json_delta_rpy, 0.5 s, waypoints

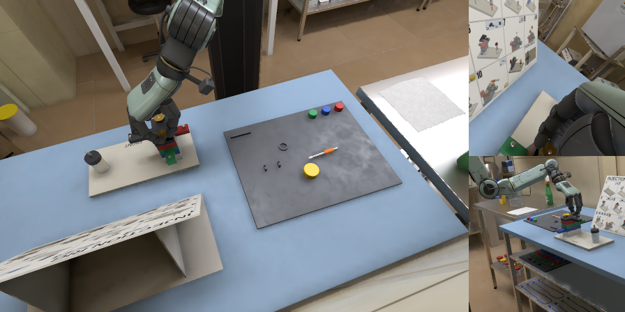R 623 -15 130, 1 1 -100, 54 -84 0, 10, tips 18 42 147, 30 65 147, 7 77 149, -13 51 68. Base. Camera 936 245 600, -51 -14 -85, -20 98 -4

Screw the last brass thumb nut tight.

{"arm": {"position": {"x": -2.0, "y": -3.3, "z": 0.8}, "rotation": {"roll": -0.4, "pitch": 0.6, "yaw": -10.3}, "grip": 0.00, "thumb": {"thumb_x": 7.1, "thumb_y": 30.8, "thumb_z": -12.1}, "index": {"index_x": -2.2, "index_y": -13.9, "index_z": -5.2}, "middle": {"middle_x": -0.1, "middle_y": -23.1, "middle_z": -10.2}, "ring": {"ring_x": 0.0, "ring_y": -0.4, "ring_z": 0.2}}, "base": {"forward": -0.1, "left": 0.0, "turn_left": 0.0}}
